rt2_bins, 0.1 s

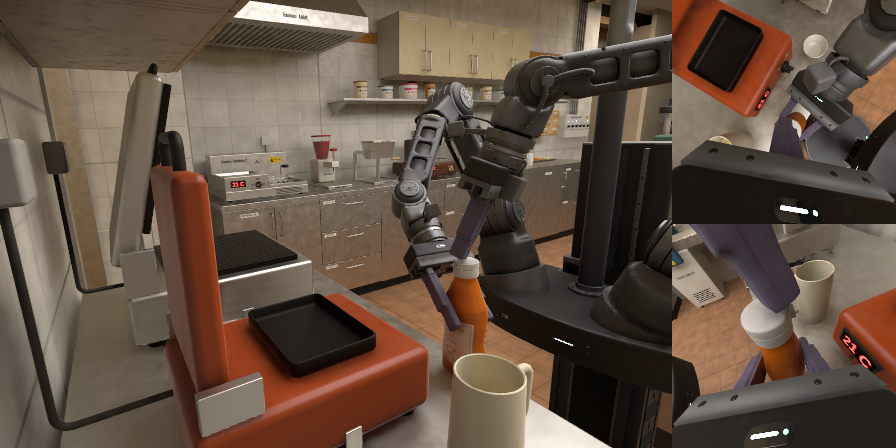R 447 45 108, 15 75 -64, 98 -21 -1, 51. L 458 31 224, 24 -25 -94, -94 -30 -16, 0. Camera 921 440 411, -49 -84 -23, -86 51 -4

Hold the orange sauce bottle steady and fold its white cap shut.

0 128 128 128 128 128 128 88 134 129 143 130 119 126 181
